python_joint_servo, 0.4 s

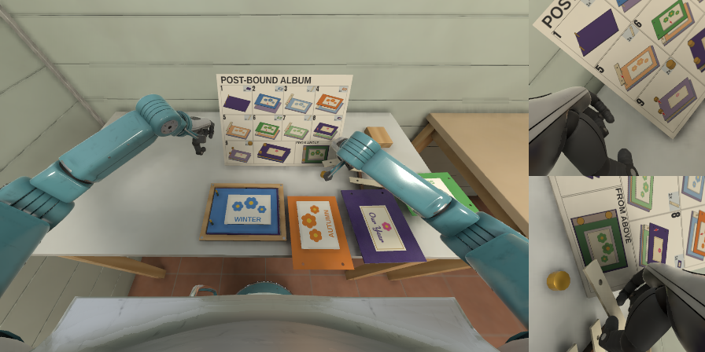R joints 43 38 -48 109 7 -88 24, 538 -281 898, 10 -52 -85, 98 18 1, 11, tips 17 28 107, 18 62 108, 6 45 63. L joints 59 40 -55 99 40 -70 36, 578 195 932, 4 1 -100, -97 22 -4, 29, tips 16 -16 107, 16 -77 108, 6 -44 74. Torso joints 317. Base. Head 0 54. Camera 138 0 1362, 58 0 -81, 0 -100 0
right.servo_j([0.747, 0.661, -0.836, 1.899, 0.115, -1.541, 0.425])
right.gripper.move(0.011)
right.move_thumb(0.017, 0.028, 0.107)
right.move_index(0.018, 0.062, 0.108)
right.move_middle(0.006, 0.045, 0.063)
left.servo_j([1.033, 0.701, -0.959, 1.731, 0.703, -1.223, 0.631])
left.gripper.move(0.029)
left.move_thumb(0.016, -0.016, 0.107)
left.move_index(0.016, -0.077, 0.108)
left.move_middle(0.006, -0.044, 0.074)
torso.move(0.317)
base.move(0.000, 0.000, 0.000)
head.move(0.001, 0.948)

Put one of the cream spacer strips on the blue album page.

right.servo_j([0.729, 0.578, -0.949, 2.050, 0.094, -1.532, 0.322])
right.gripper.move(0.007)
right.move_thumb(0.017, 0.028, 0.105)
right.move_index(0.019, 0.058, 0.106)
right.move_middle(0.006, 0.045, 0.062)
left.move_index(0.016, -0.078, 0.108)
